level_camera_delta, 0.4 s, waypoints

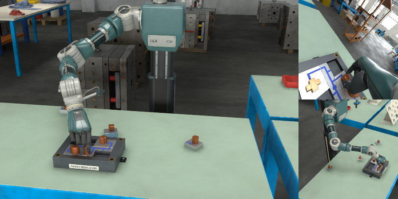R -222 625 1098, 5 100 -1, 36 -3 -93, 8, tips 15 30 124, 15 63 125, 6 45 63, -10 42 56, -22 41 51. Base. Camera 698, 0 37 93, 100 -1 0

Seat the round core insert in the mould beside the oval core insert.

R498500500500500500498t500500500i500500500m500500500r500500500l501499501 B500500500
